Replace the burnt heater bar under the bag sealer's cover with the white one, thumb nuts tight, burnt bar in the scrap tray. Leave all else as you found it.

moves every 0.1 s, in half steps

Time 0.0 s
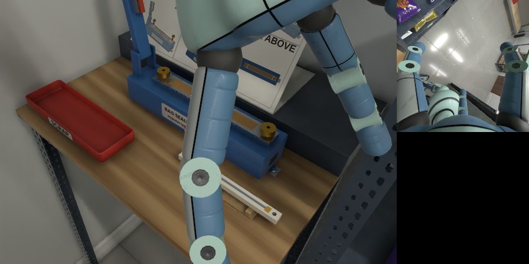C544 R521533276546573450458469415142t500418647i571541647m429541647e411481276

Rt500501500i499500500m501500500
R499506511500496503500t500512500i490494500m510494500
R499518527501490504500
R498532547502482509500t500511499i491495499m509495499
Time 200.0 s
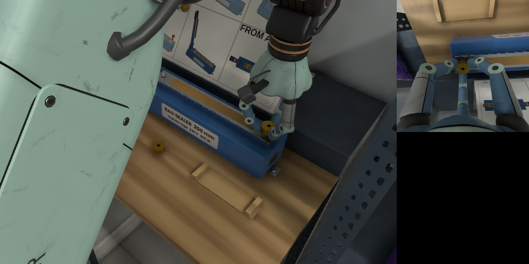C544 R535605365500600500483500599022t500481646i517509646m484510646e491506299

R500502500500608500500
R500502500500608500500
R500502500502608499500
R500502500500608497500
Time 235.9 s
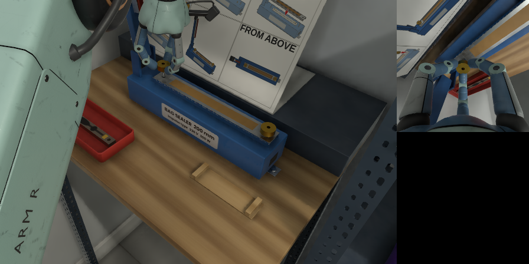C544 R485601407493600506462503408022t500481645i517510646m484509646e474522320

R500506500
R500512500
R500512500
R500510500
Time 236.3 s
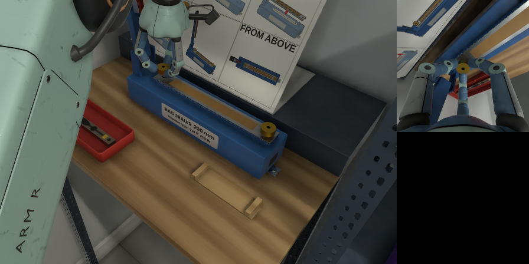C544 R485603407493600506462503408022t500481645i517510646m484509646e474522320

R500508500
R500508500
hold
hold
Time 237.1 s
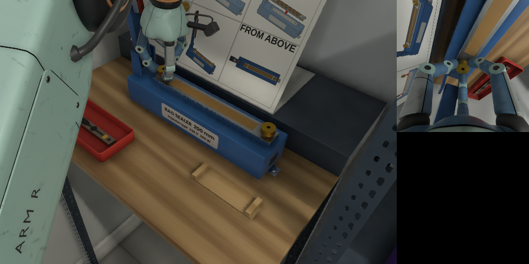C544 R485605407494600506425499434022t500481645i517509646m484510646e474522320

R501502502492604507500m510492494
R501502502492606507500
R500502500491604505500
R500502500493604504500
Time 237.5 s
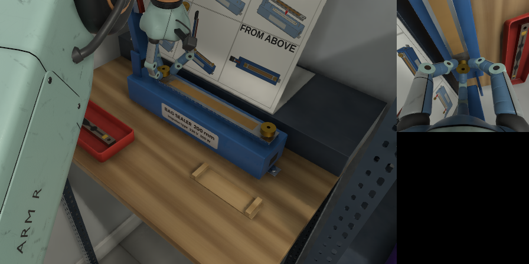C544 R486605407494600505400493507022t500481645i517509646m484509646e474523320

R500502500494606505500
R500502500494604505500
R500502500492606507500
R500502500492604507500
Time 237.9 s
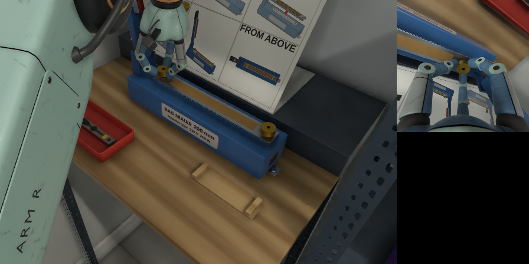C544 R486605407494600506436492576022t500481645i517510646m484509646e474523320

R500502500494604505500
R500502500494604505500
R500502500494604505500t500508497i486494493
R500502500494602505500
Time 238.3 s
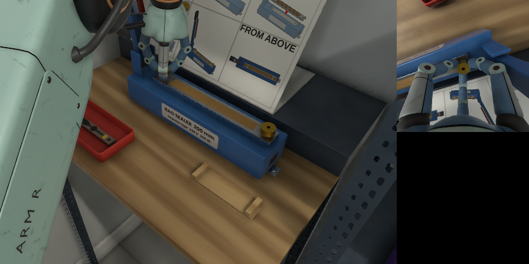C544 R486605407494600506508495600022t500481645i517510646m484509645e474522320

R500502500494588505500
R500502500497568505500t500506498i490495495m507494497
R500502500498538504500t500502499i496498498m502498499
Rt500499500i501501500m499501500
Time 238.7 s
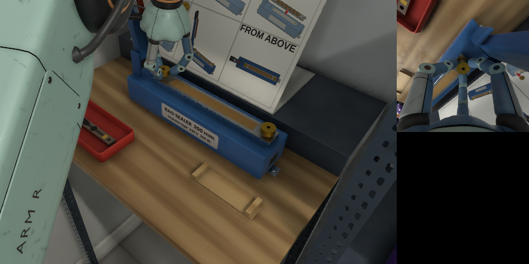C544 R486605407493600505548499588023t500481645i518510646m484510645e475522320

R498502501500502500500t500498500i502501500m498501500
hold
hold
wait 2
R500496500502472499500
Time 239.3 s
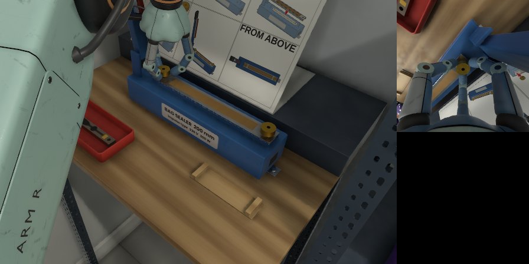C544 R486605407493600506549498587027t500479646i519511646m482511645e474523320

R500494500503442497500
R500496500506414495500
R500498500507396496500
R500500500506388495500
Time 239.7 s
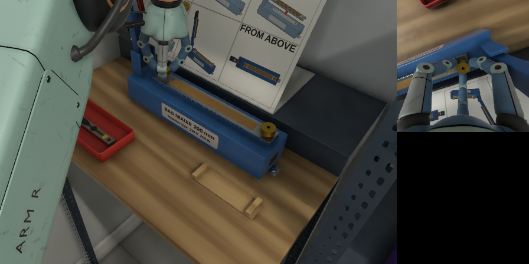C544 R485604407493600506490494599027t500479646i520511646m482511646e474522320

R500500500508386493500
R498500501509384495500
R500500500508384493500
R500500500508384493500
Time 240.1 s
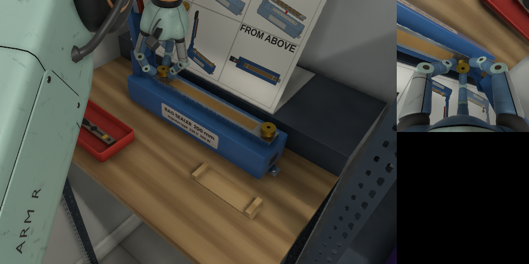C544 R486604407493600506418491557027t500479646i520511646m482511646e474522320

R500500500506384495500
R500500500506386495500
R500500500508384493500
R500500500509386495500
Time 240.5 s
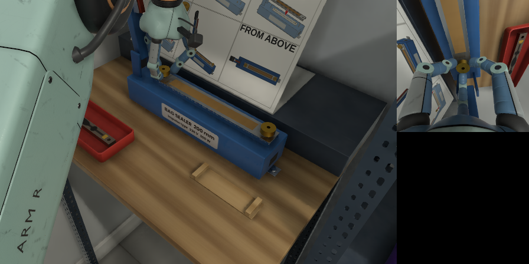C544 R486604407494600505404495473027t500479646i520511646m482511646e474523320

R500500500509390495500
R500500500506406495500
R500500500505428496500t500503501i496499500m498501501
R500500500503460497500
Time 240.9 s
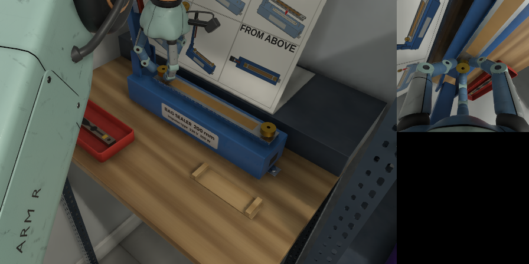C544 R485604407493600506444501417027t500479646i519511646m481511646e474522320

Rt500503501
Rt500501500i499499500m501500500
Rt500504498i495496498m506497498
Rt500506497i493495496m508495497
R500500500498504501500t500507497i492495496m508495497
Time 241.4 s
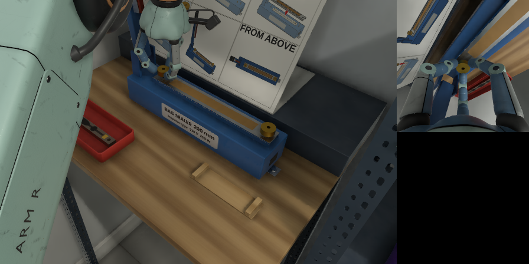C544 R486604407494600506449502414023t500481646i517510646m482510646e474522320

R500500500497528503500t500508497i491494496m508495497
R500500500497554503500
R499500498495578504500
R499500498494596505500
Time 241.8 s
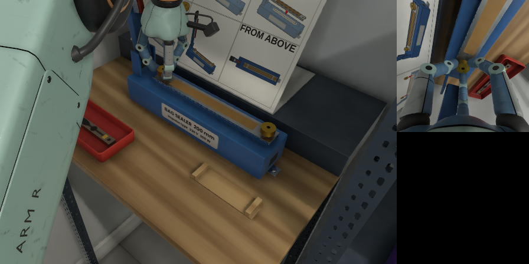C544 R486604407493600506422498438022t500481646i517509646m483510646e474522320

R500500500494604505500t500508496i489495495
R500500500493604504500t500510496i488494494m509493495
R500500500491604505500t500510495i487493493m510492494
R500500500492602507500t500511495i486492493m511492494
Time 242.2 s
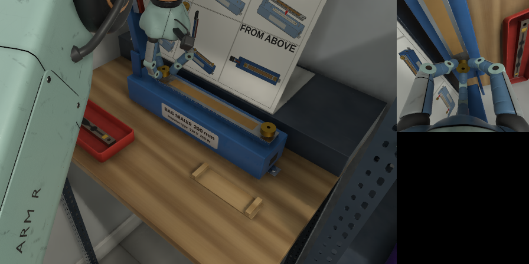C544 R486604407494600505401493512022t500482646i517509646m483510646e474523320

R500500500494602505500
R500500500494604505500t500510496
R498500501494606505500
R498500501494604505500
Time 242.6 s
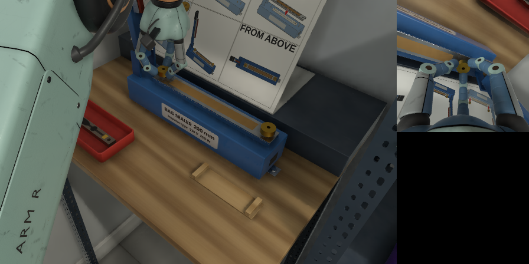C544 R486604407494600506438492578022t500482646i517509647m484510645e474522320

R500500500492604507500
R500500500492604507500
R500500500494604505500
R500500500494602505500i485493492m509492495
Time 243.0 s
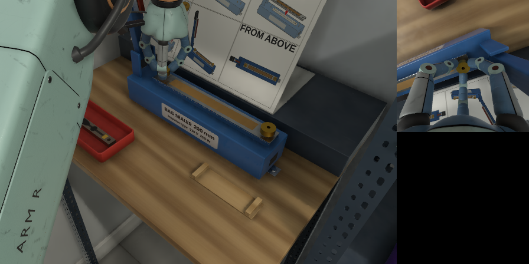C544 R486604407494600505512495599022t500482646i517509647m484510645e474522320

R500500500495588504500
R500500500495570504500t500508497i489495495m507494497
R500500500497538503500t500503499i496498498m502498499
Rt500499500i501500500m499501500
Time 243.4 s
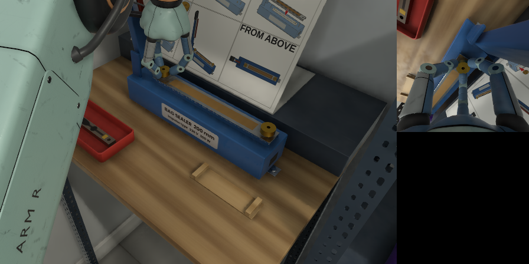C544 R486604407494600505559500581022t500481647i517509647m484510645e474523320

R500500500501502502500t500497500i503502500m497502500
Rt500497500i503502500
hold
Rt500498500i502501500
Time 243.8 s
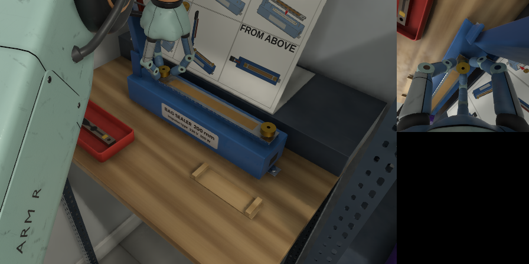C544 R486604407493600506560500580030t500477647i521511647m481512645e475522320

Rm499500501
Ri500501500m499500501
Rt500499500m498500501
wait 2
R500500500502472499500
R500500500505444496500
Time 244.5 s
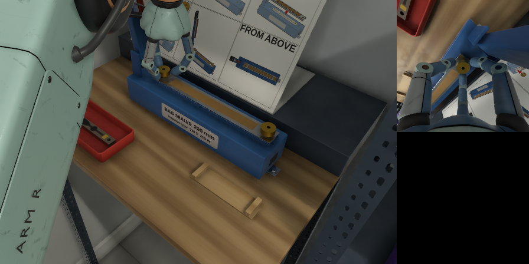C544 R486604407493600506548498588032t500476647i521512647m479512646e475522320

R500500500506420495500
R500500500506404495500
R500500500506398495500
R500500500506398495500
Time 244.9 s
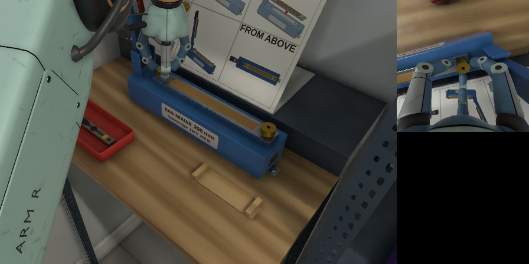C544 R486604407493600506479493598032t500476647i521512647m479512646e474522320

R500500500506396495500
R500500500506396495500
R500500500506396495500
R500500500506398495500
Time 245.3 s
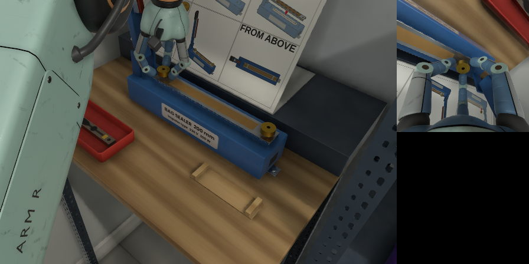C544 R486604407493600505416491554032t500476647i521512647m479512646e474522320

R500500500506396495500
R500500500507396496500
R500500500507396496500
R500500500508396493500
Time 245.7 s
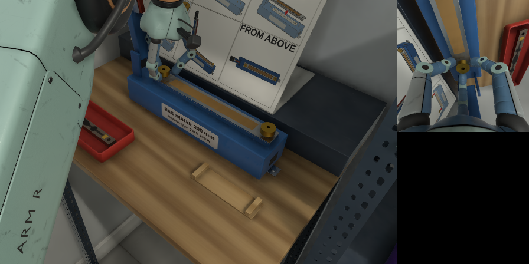C544 R486604407493600505402494479032t500476647i521512647m479512646e475522320

R498500501508396493500
R498500501506400495500
R500500500505414496500
R500500500505432496500t500505500i495497500m504499501
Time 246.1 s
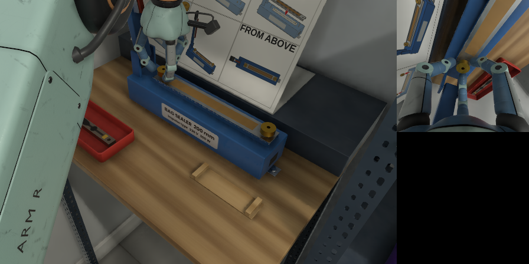C544 R486604407493600505438500421032t500476647i521512647m479512646e474523320

R500500500503460497500
Rt500505500i495497500m504498500
Rt500501500i499499500m505497500
Rt500503499i496497498m504498498
Rt500507497i491494495m509495496
Rt500509496i488493494m510494494
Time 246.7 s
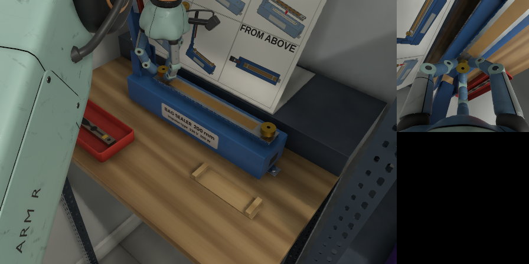C544 R485604407494600505448501415022t500481647i517510647m484510647e474523320

hold
R500500500500504500500
R500500500498526501500
R500500500497554503500
R500500500495580504500
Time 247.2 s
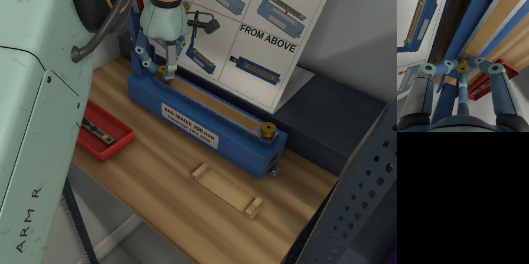C544 R485604407494600505431500427022t500481646i517509647m484510646e474522320

R500500500494596505500
R500500500494602505500
R500500500494602505500t500509496i487493493m511492494
R500498500494602505500t500510496i485492493m512491494
